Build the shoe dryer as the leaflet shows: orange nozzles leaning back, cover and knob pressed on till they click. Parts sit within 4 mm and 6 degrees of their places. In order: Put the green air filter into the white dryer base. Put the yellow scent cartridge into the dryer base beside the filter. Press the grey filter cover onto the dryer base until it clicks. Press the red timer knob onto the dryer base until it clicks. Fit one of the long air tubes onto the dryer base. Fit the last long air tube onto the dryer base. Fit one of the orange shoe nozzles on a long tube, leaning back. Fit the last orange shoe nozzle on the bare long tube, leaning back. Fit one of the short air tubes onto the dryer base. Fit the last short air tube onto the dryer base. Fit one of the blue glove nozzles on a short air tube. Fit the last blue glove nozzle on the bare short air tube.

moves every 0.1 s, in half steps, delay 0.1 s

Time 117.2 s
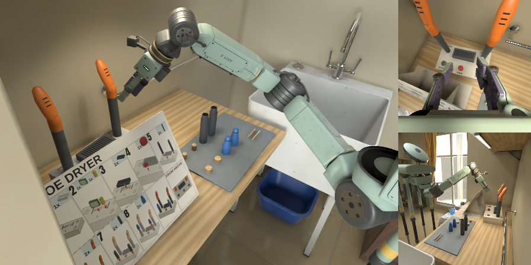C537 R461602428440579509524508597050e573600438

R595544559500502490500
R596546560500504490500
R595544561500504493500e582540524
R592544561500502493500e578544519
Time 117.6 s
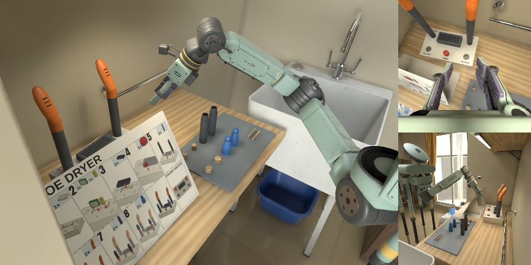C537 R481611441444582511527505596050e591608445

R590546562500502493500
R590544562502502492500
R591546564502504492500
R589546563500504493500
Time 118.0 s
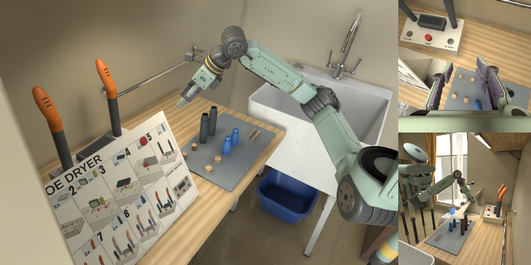C537 R499620453448584513529503596050e608616447

R587548564500502493500
R585548565500502493500
R586552567500502493500
R582554568500502493500e557540488
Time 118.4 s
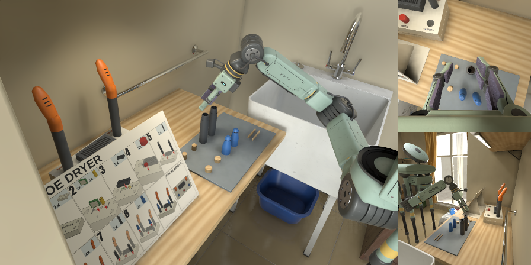C537 R517631467452587514531502595050e623623445

R570560564501502494500
R551560555501502494500
R526550535
R509536520501502497500
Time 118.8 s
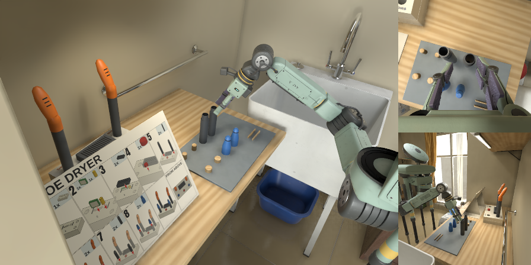C537 R529642478455588514532501595050e631631443

R497518507
R498506501
hold
R500500500
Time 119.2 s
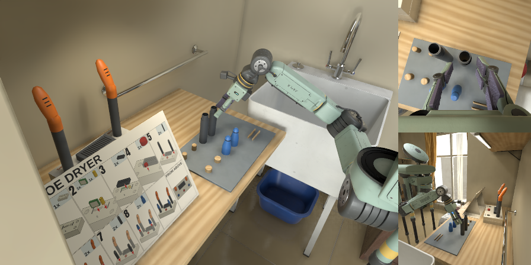C537 R529645479456588515532500595050e631632443

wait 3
R496506501
R492516503
R483532504
R478542507503500501500
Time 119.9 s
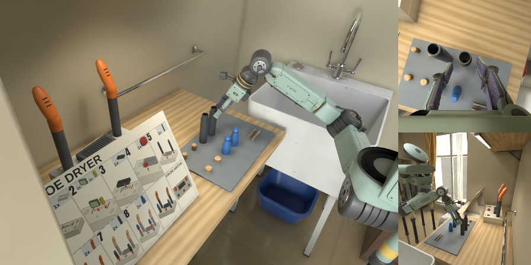C537 R527647479456588515532500595050e630633443

R476546507
R477546508
R482536505
R489524505
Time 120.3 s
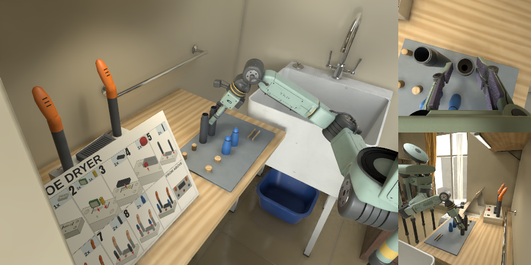C537 R523656481456588516532499595050e628638443

R494510502
R498502501
hold
R500498500500500500460
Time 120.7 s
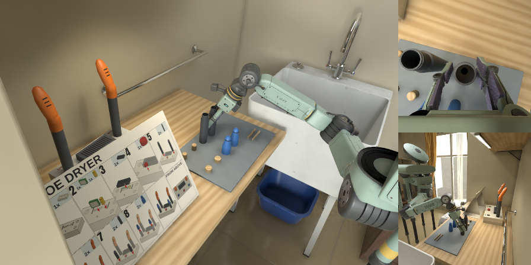C537 R521658481455588516532499595050e627638443

R500500500500500500460
R500500500500500500460
R500500500500500500460
R500500500500500500462
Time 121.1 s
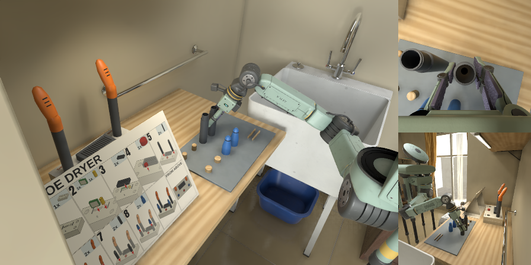C537 R521658481455588516532499595030e627638443

hold
hold
hold
hold
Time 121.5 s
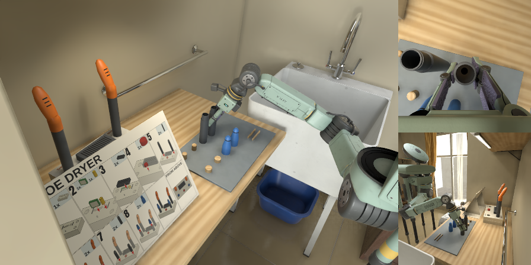C537 R521658481455588516532499595030e627638443

hold
hold
hold
R500486500
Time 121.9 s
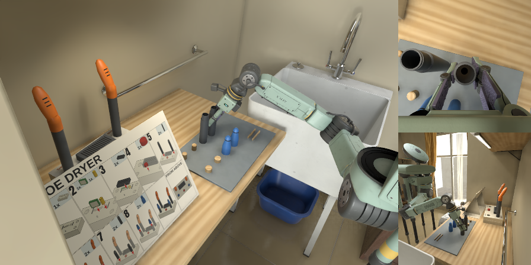C537 R521658481455588516532499595030e627638443

R500468500
R497440499500496500500
R491418501499490503500
R472404502501482504500
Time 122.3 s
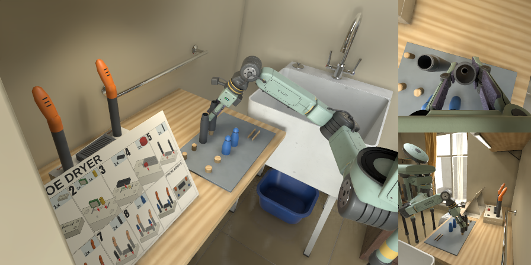C537 R521647481455588514529500596030e625632444

R447406500501476504500
R419430487502472506500e420460513
R404452476502470506500e415476509
R395472460503468508500
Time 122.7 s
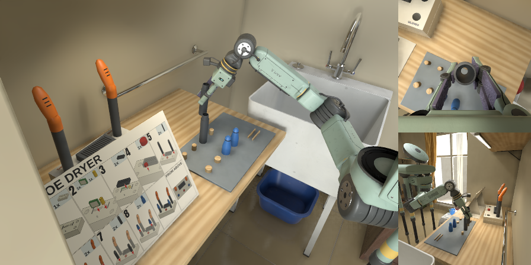C537 R506632479449586505510500600030e610623447

R396484450501468509500
R401492439501468509500
R402496431500468507500
R409500426500468507500
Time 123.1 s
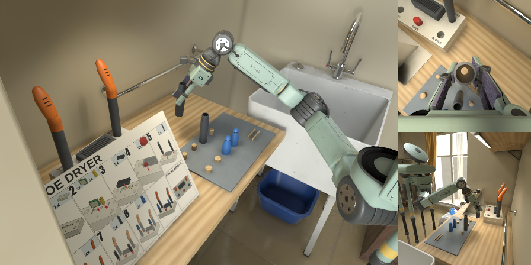C537 R485629467445584493487499599030e594621446

R410500421498468508500
R413502419498468508500
R417502416497468507500
R421504411497468507500
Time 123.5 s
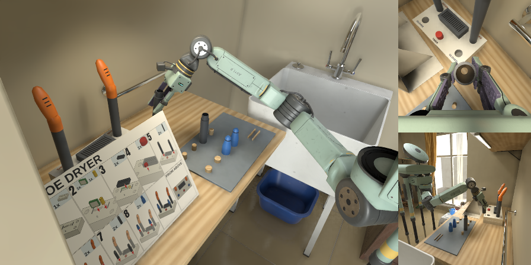C537 R467630450445581479464500593030e579621443

R424504409497470507500
R426504408497470507500
R427504407497470507500e425510464
R433506408497472507500e429508463
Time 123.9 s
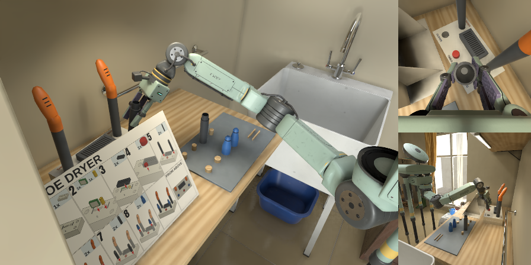C537 R451631431447578466444499583030e563621437

R433510405496474505500
R439508411496478505500
R449510421498480504500
R464508443498486504500
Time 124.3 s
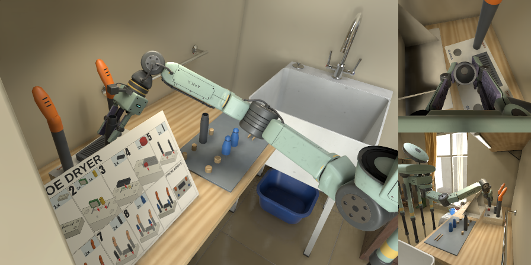C537 R438633413452575455431499572030e550621428

R476506465498492501500
R490504485498496501500
hold
R501500502
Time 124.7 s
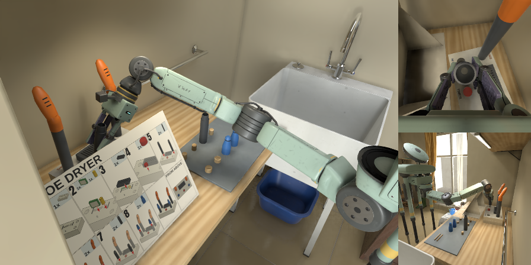C537 R435634408453574452428499569030e547622425

hold
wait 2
Re515460512
Re522442514
Re522436511
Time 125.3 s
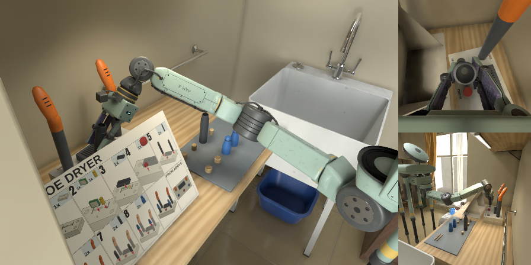C537 R435634408453575452428499569030e549615427

Re518446505
Re513444501
Re509446496
Re507446493
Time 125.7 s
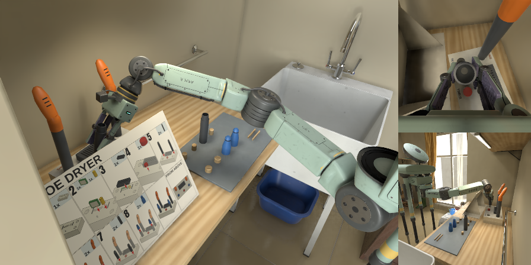C537 R435634408453574452428499569030e552604427

Re505448489
Re504448485
Re502450482
hold
